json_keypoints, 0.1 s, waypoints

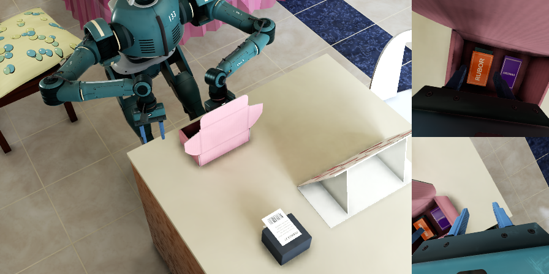R 462 -228 153, 30 -10 -95, -31 -95 0, 54. L 495 49 75, 25 0 -97, 1 -100 0, 61. Base. Camera 1536 -602 1536, -55 30 -78, 53 85 -5
{"right": {"points": [426.4, -216.2, 267.2, 473.9, -193.2, 153.3, 450.8, -263.5, 153.5]}, "left": {"points": [464.8, 49.3, 191.5, 494.7, 8.9, 75.3, 494.3, 89.9, 75.2]}, "base": [0.0, 0.0, 0.000]}

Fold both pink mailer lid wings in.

{"right": {"points": [448.4, -211.1, 280.3, 488.3, -189.4, 162.2, 448.6, -259.2, 163.3]}, "left": {"points": [466.4, 53.8, 218.7, 496.1, 14.4, 102.1, 495.2, 94.6, 102.4]}, "base": [-0.1, 0.3, 0.000]}
